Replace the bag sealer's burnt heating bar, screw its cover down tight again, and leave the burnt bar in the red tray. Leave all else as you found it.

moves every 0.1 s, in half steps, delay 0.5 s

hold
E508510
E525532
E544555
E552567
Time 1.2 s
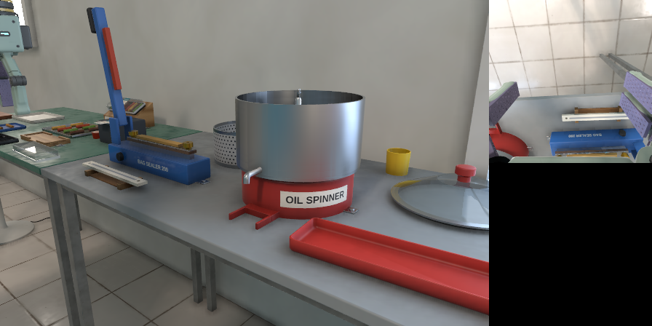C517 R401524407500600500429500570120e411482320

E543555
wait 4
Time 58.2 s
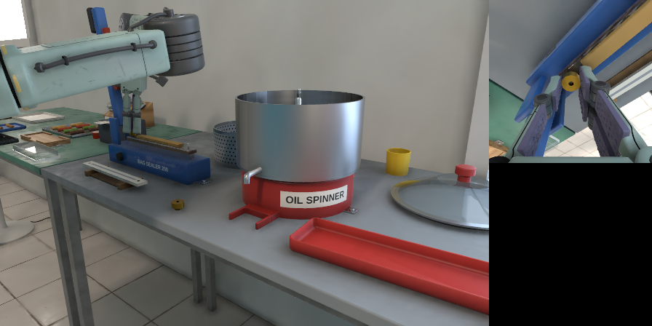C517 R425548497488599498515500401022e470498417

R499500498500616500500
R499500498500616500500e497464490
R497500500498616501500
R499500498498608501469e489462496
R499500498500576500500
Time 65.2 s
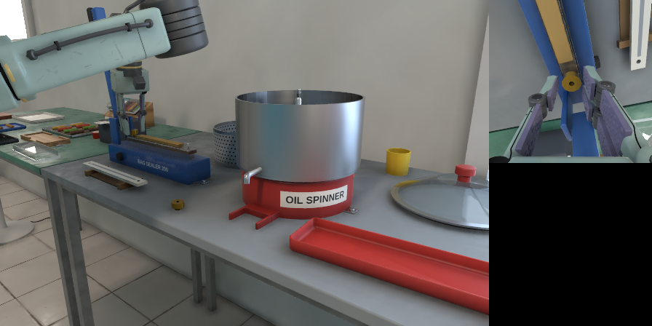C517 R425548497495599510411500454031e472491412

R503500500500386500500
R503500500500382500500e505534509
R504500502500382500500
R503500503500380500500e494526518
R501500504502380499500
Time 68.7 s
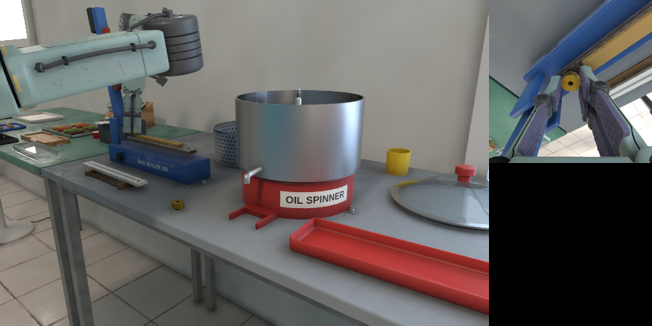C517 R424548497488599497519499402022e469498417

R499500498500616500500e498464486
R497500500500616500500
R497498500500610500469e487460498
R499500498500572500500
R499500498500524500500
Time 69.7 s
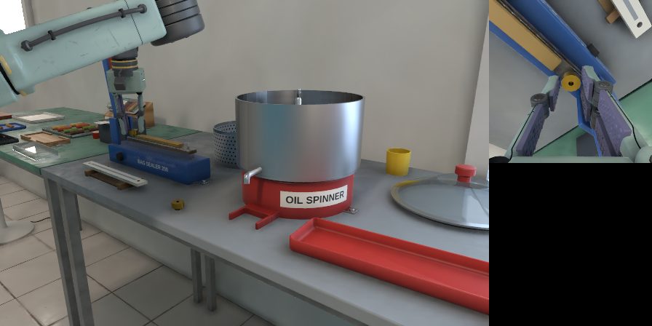C517 R424548497500599511400500495024e470485411

R503500503500382500500e493524519
R503500503503382500500
R501500504503388500500
R503500503502428499500e490508516
R501500502502482499510
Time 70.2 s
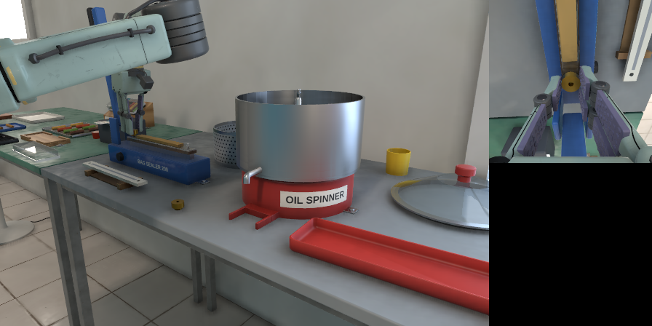C517 R425548497491599507439499421022e472493412

R501500502502544499509
R503500500502590499500e513488478
R502500499502612499500e513476473
R500500497500616500500
R499500498500618500500e503466482
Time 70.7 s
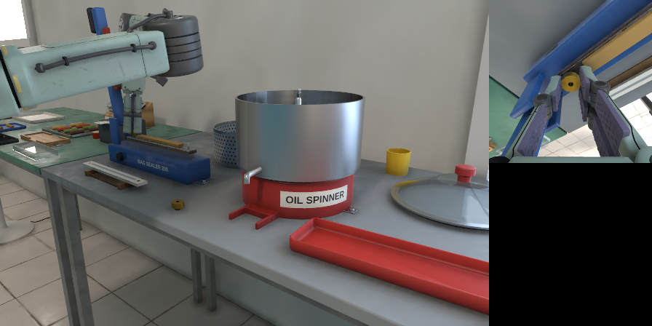C517 R425548497488599497519499402022e469499418

R499500498500618500500
R497498497501614502500e493462492
R497500500500610503469
R500500500498574501500
R499500498500524500500
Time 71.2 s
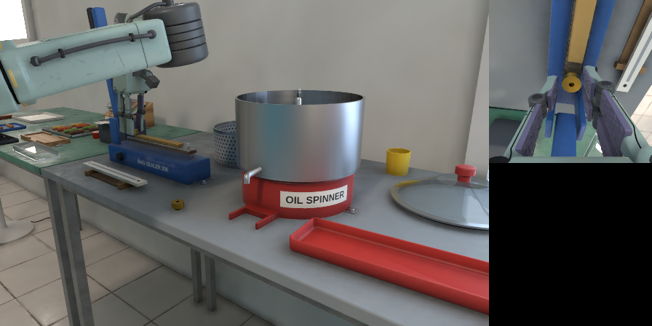C517 R425548497491599507438500422031e472495413

R500500500500460500500e503506497
R501500502500410500500
R501498502500384500500e510538505
R501498502500380500500e505534509
R501498502500380500500
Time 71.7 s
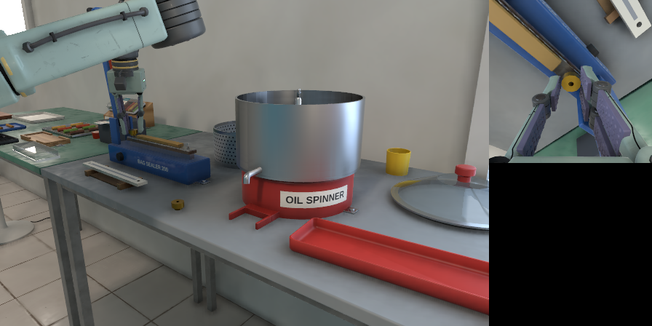C517 R424548497499599511400500495023e470487412

R501498502500382500500e494528518
R503500503503382500500
R503500503503390500500e490516519
R503500503500430500500
R501500502502472499500
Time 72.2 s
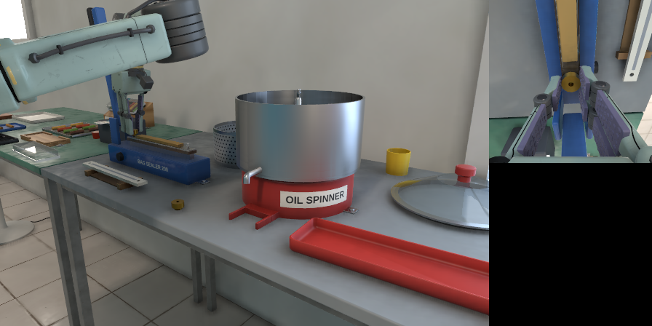C517 R425548497491599506439499421022e472493412

hold
hold
R503500500502548499510
R503500500500596500509e513486478
R502500499500616500500
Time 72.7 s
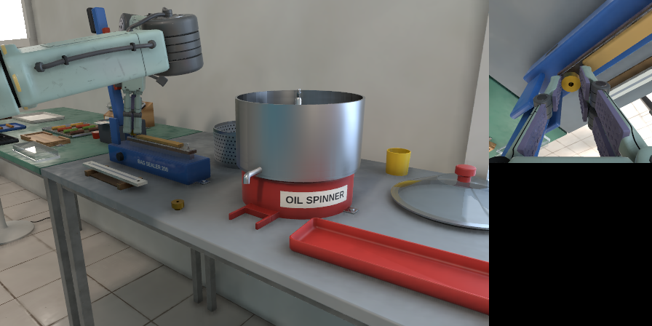C517 R424548497488599497520499402022e469498418

R499500498500618500500e507470478
R499500498500616500500
R499500498500616500500e500464484
R499500498500616500500
R499500498500608500469e489464499
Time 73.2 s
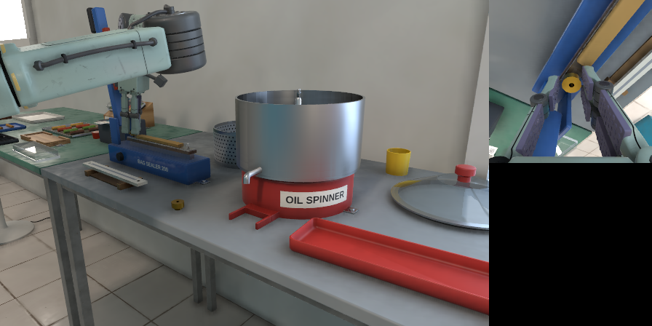C517 R425548497488599502476500403031e471497416

R497500500500572500500
R497500500500524500500
R500500500498460501500e504512499
R503500500498410501500
R501500502500386500500e510536505
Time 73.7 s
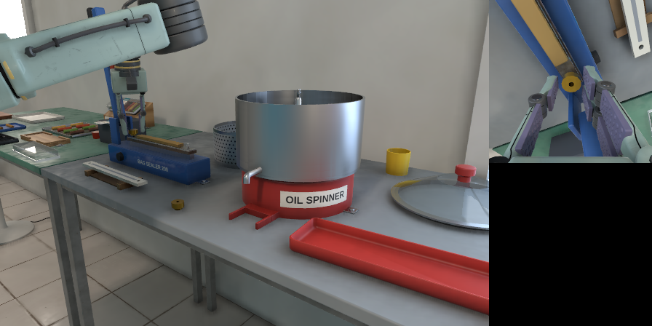C517 R425548497497599511403500474031e471489411

R503500503500382500500
R501498502500380500500e499530514
R501496502500380500500
R500492503503382500500e490520522
R500492503502390499500e487512522
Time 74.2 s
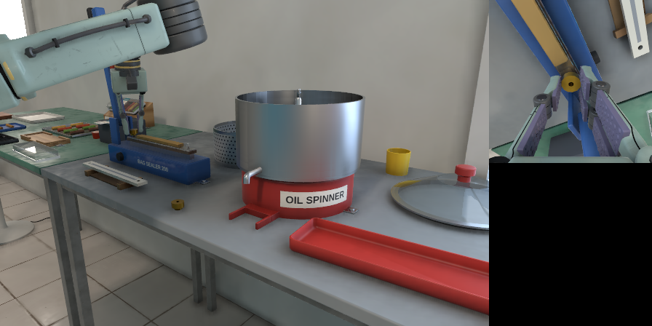C517 R425548497495599510411500455022e471489411

R501494502502428499500e490506516
R501498502
hold
hold
R501492502
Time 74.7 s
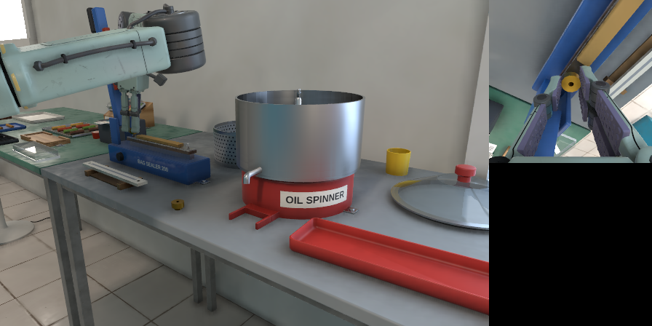C517 R425547497488599500500500400022e470497416

R501484502
R501472502
R502466496
R507468481
R516476460e520484467
R529490433e537488439
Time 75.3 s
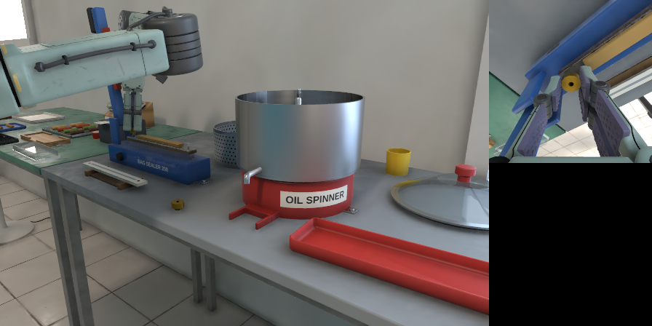C517 R425546497489599497520500402022e469498418

R539498411e551498415
R543504397e553508402
R545504393e546510400
R545506393e541512394
R544504391e532510393
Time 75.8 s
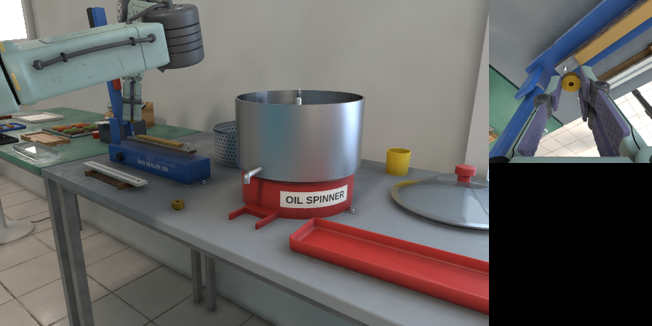C517 R426539494489599498520500402022e471494414

R542504393e525512391
R544504394e518518389
R545506393e512520385
R545510396e499500379
R540532408e490494387
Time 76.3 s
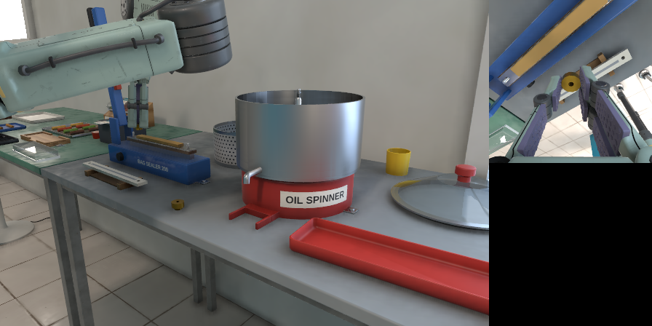C517 R437539467489599499519501402022e483496388

R531558423e490520406
R518584456e496540446
R507598484e500548479
R500588497e502540496
R500564500
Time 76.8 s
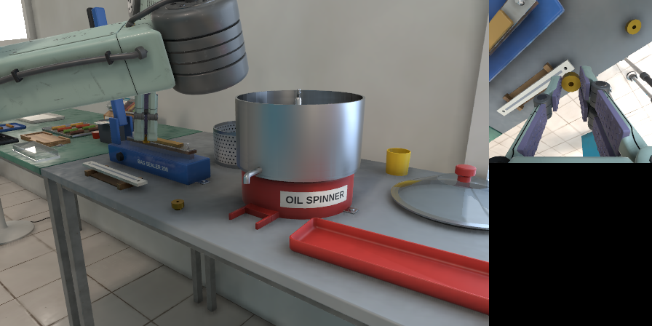C517 R449541439489599499519501402022e487499357

R500542500
R500524500
R500510500
R500502500
hold
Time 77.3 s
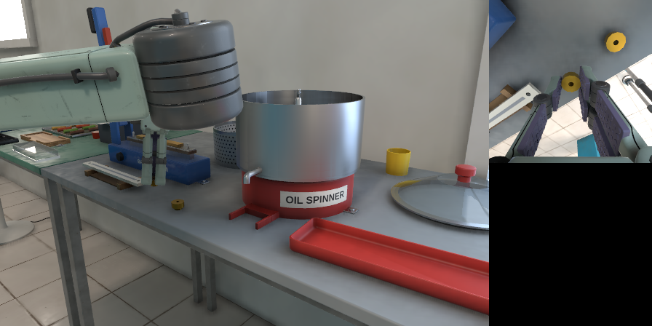C517 R453561429488599498520500402022e486507344

hold
R500502500500500500514
hold
hold
hold
hold
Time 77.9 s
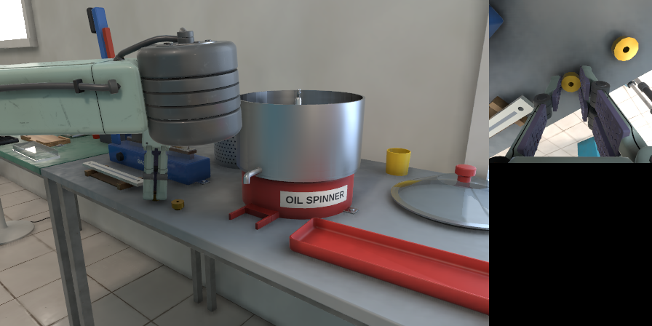C517 R453567429489599498520500402022e486511344

hold
hold
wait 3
R500488500
R500470500
R500444500
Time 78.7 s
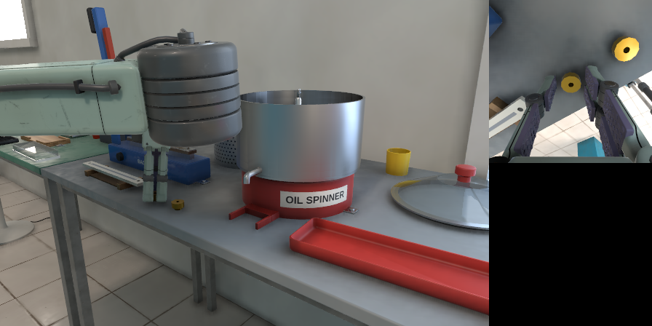C517 R453568429489599498520500402036e486511344

R500420500e497456505
R499408511500506500500e497446518
R495408534499516498500e500438537
R490430562500530497503e501442562
R485464590500544494500e500448587
R483488607499554493500e497454600
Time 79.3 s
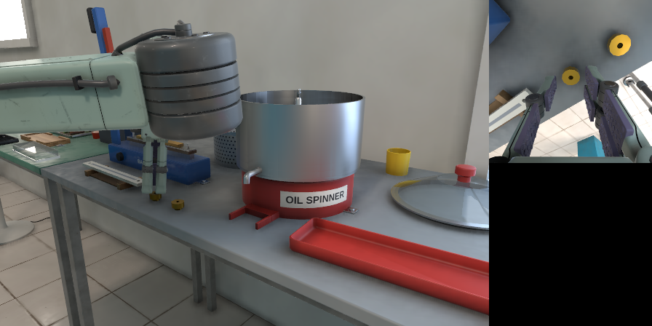C517 R453561429489599498520500402036e486508344

R483496612499558493500e489456610
R481498613499558493500e482460611
R481496613499558493500e474464612
R484502604499554493500e471474601
R484510595498550494500e469484593
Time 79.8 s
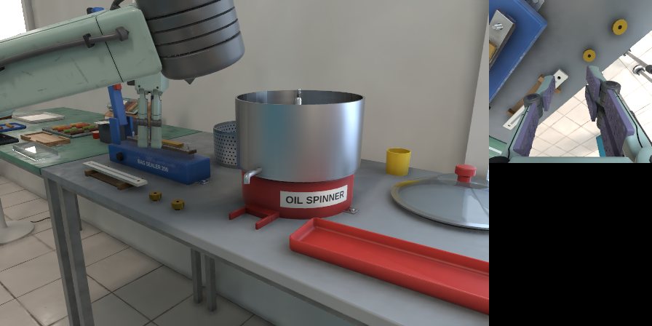C517 R451542440491600500499500400039e486493356

R487524571499538496500
R495540534500518497500
R499544508502506499500
R501536502
R500522500503500500461
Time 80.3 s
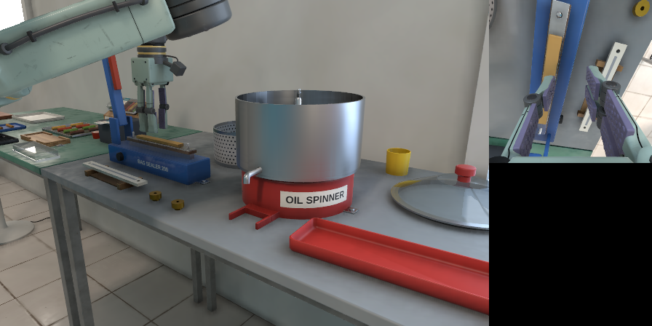C517 R447541470498600500449499414039e481484385

hold
hold
hold
hold
hold
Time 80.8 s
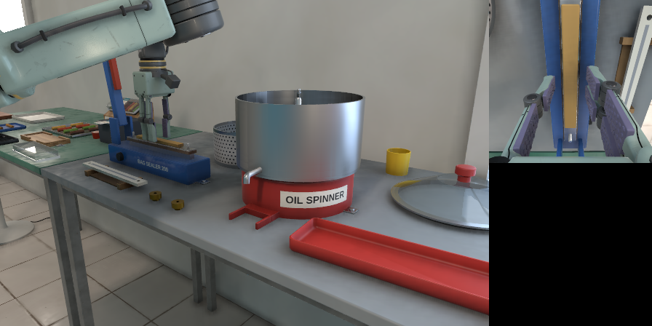C517 R445549479500600499435499424039e478486395

hold
hold
hold
hold
R500492500
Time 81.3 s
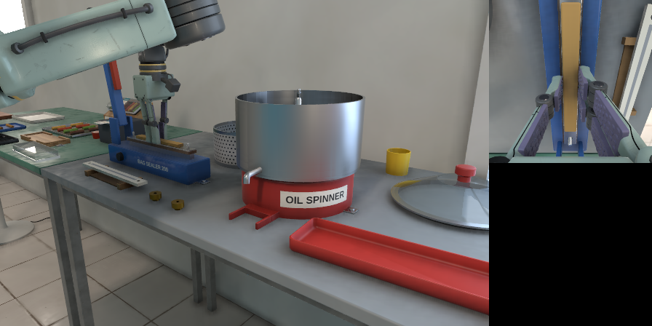C517 R445551479499600500435500424019e479487395

R500484500
R501476502e494482500
R500470500
R500466500
R503464500e498500504
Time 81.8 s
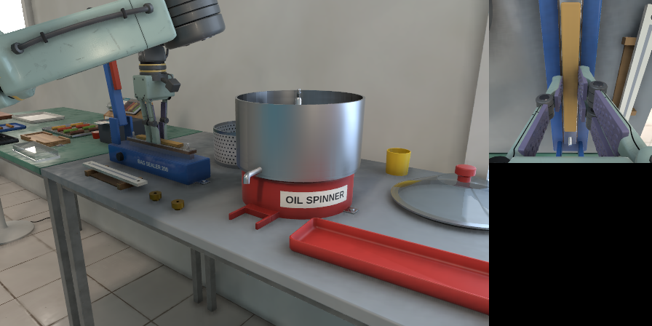C517 R445551479499600500435500424018e479487395

R510470512e502518511
R521478527e497518524
R537490550e489512539
R543500571e479512555
R520508585e468512570
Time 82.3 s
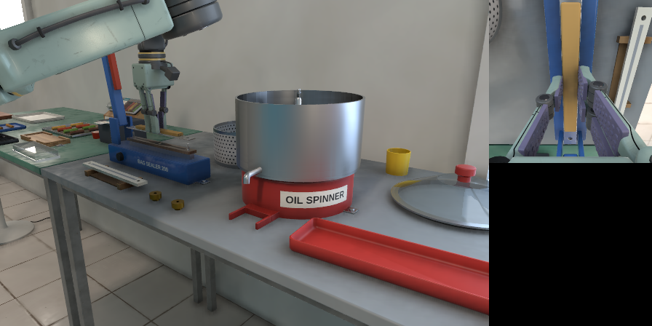C517 R445543479500600500435500424018e478483395

R487510593e455512583
R463514592e446512588
R451522584e446516578
R456546569502500499500e455528565
R469572547e473536542
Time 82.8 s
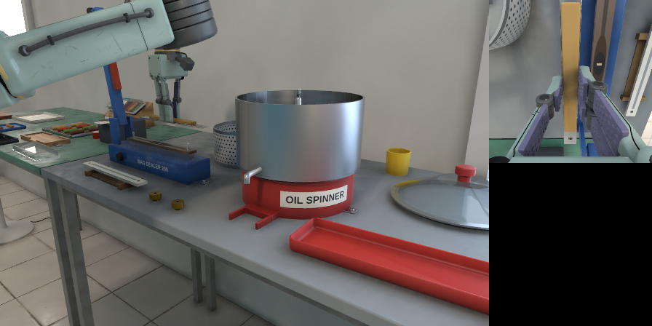C517 R453540491499600500435499424018e476487402

R482590526
R494588508
R498572501
R499556498
R499536498e503512500
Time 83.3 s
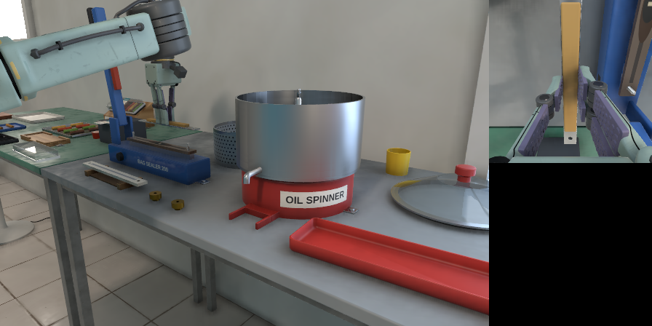C517 R444547512499600499435499424018e463492423

R500522500
R500508500
hold
hold
R500500500500500500518
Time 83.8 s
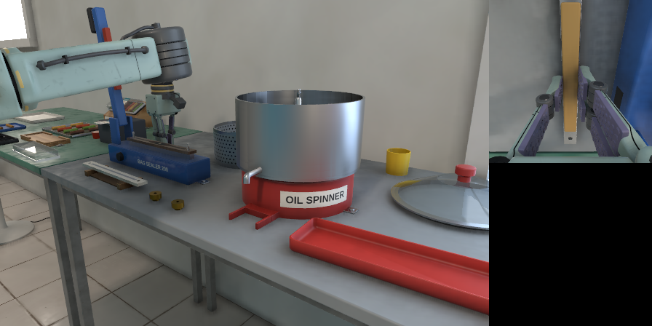C517 R442567514500600500435500424018e462503426

hold
hold
hold
hold
hold
R500490500
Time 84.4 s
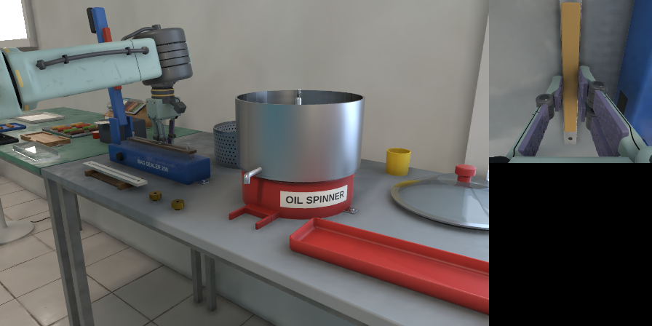C517 R442568514500600500435500424018e463503426

R500472500
R500450500
R500428500
R501414489e498452491
R502412469e510450475
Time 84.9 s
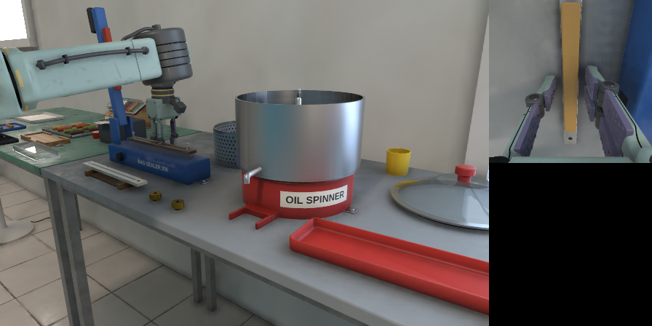C517 R442568514500600500435500424036e463503426

R506430442500500500504e529456454
R508462417e548470430
R511484399e556480415
R510494394e552486413
R509504403e543490418
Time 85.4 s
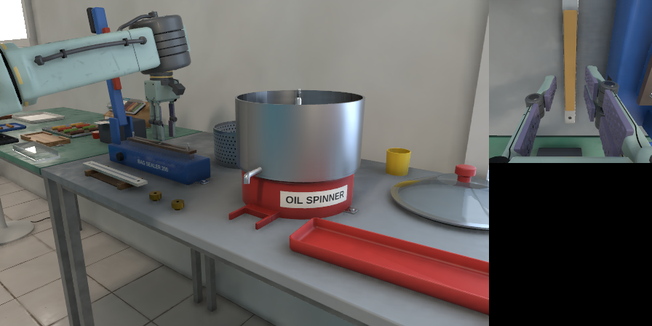C517 R442554514499600500435500424036e462496425

R508514414
R505528441
R502540472
R500542494
R500534500
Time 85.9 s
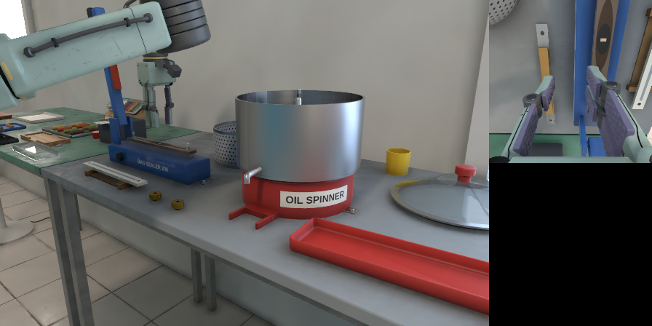C517 R444543492500600501435501424040e474488406

R500518500
R500506500
R500502500
R500500500500500500460
R500500500
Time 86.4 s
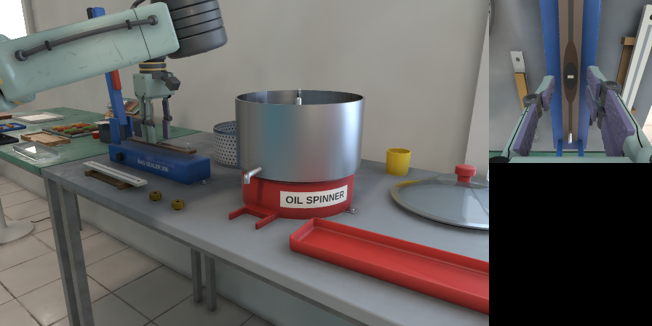C517 R445551479500600501435500424040e480491395

hold
hold
hold
hold
hold
